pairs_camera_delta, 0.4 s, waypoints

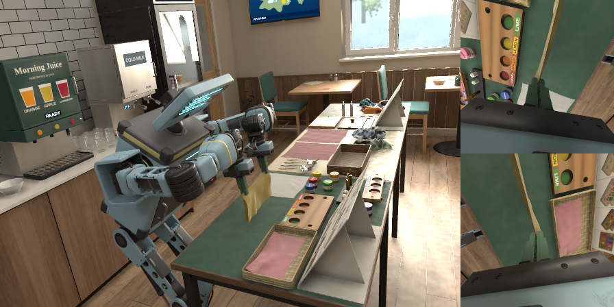R 54 144 1362, 27 93 25, 85 -11 -51, 2. L 147 72 1530, 27 93 25, -85 10 52, 2. Base. Camera 769, -12 -94 -33

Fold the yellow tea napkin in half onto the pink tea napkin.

R: position x=+4 y=+18 z=-66 rotation rx=-1.6 ry=+0.9 rz=-2.1 grip=-2 | L: position x=+4 y=+18 z=-66 rotation rx=-1.3 ry=+1.0 rz=-2.5 grip=-2 | base forward=+0 left=+0 turn_left=+0.0
